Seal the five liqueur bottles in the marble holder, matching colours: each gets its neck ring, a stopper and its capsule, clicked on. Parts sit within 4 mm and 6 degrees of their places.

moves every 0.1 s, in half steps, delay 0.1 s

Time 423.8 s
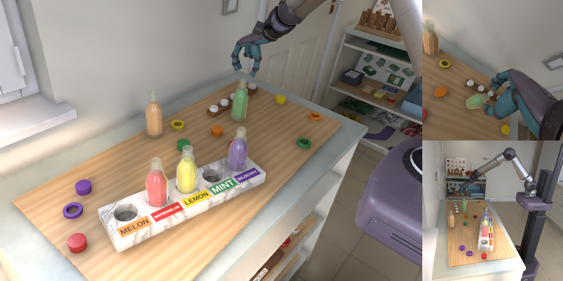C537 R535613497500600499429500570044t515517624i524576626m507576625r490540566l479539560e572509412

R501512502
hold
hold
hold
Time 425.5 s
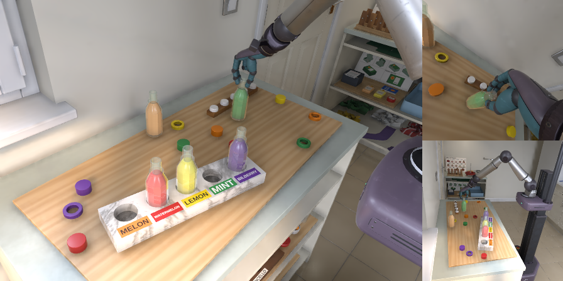C537 R535623498500600500430500571018t515530625i524562626m506563626r490540566l479539559e571513416

Rt502522492r500500497l501501497
Rt502522492i498488496r500500497l501500497
Rr500500497
Rr500500497l500500498
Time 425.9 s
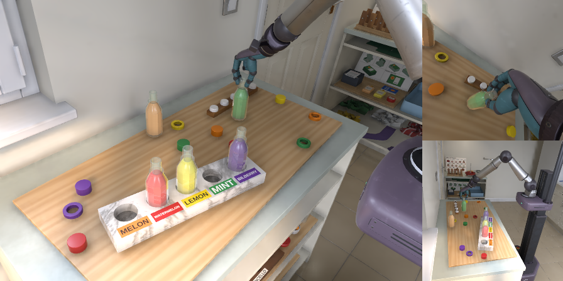C537 R535623498500600500430500571016t515531624i524562626m506562625r490540561l479539555e571513416

hold
Rr500501497l500500498
R499498498
Rl500501498
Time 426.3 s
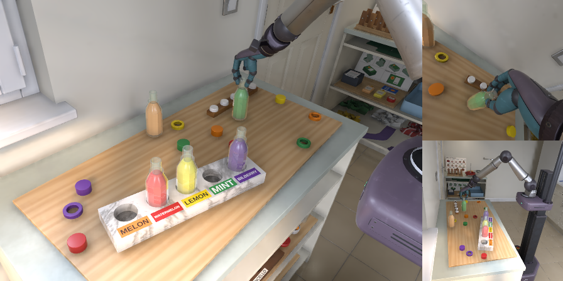C537 R535623498500600500430500571016t515531624i524562626m506562625r491540558l479539553e571513416

hold
Rt501521493i498487496r499501499
hold
Rl500501499
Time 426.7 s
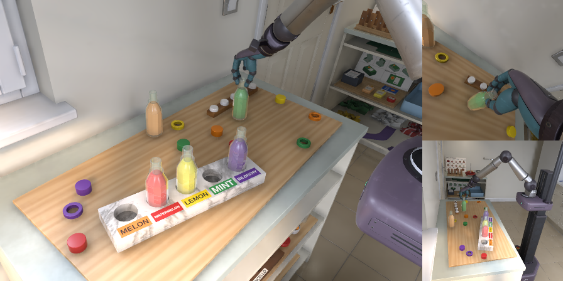C537 R535623498500600500430500571016t515531624i524561626m506562625r490541557l479541552e571513416

R502492499r500501499
R502482496
R497466486501496502500
R491450468501492502500
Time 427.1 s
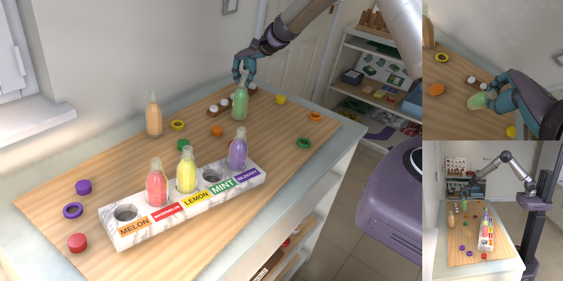C537 R535621497500600500429500571016t515531624i524561626m506562625r490542556l478541551e571512415

R481442442500486500500e514456455
R472446415500480500500
R464456392500476500500
R460466380500472500500
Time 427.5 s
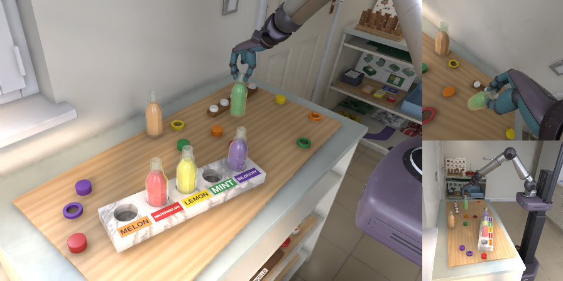C537 R530613485500600500422500563016t515531624i524561626m506562625r490542556l478541551e574503406

R458472377500472500500
R457476375500470500500
R459478374498470501500
R459480374498470501500
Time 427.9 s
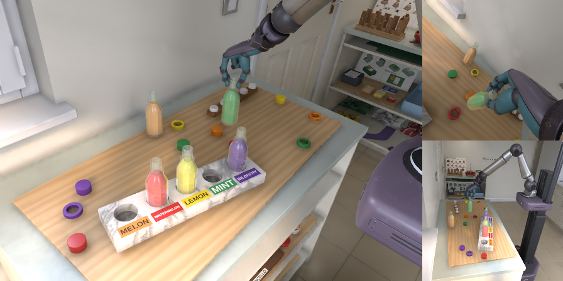C537 R522609464500600501413499549016t515531624i524561626m506562625r490542556l478541551e577496396

R459480374498470501500
R460482376500470500500e521476456
R463482374500470500500e522478458
R465484373500472500500e523480459
